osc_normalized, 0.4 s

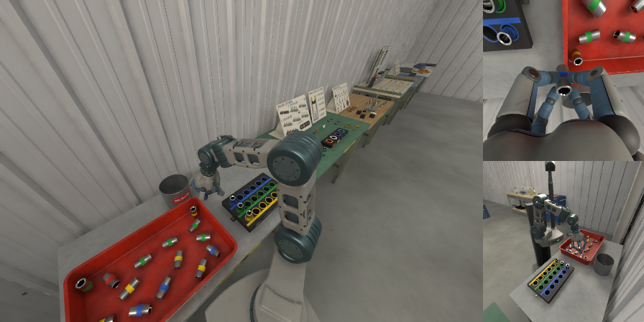R 534 95 993, 28 18 -94, 42 86 28, 25, tips 0 -21 157, 22 0 157, 0 23 157, -22 0 158. Base. Camera 19 129 1560, 72 -31 -63, -39 -92 0

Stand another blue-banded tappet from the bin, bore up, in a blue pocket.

[0.057, -0.576, -0.120, -0.018, 0.028, -0.019, 0.87, 0.000, 0.000, 0.000, 0.000, 0.000, 0.000, 0.000, 0.000, 0.000, 0.000, 0.000, 0.000, 0.000, 0.000, 0.000]
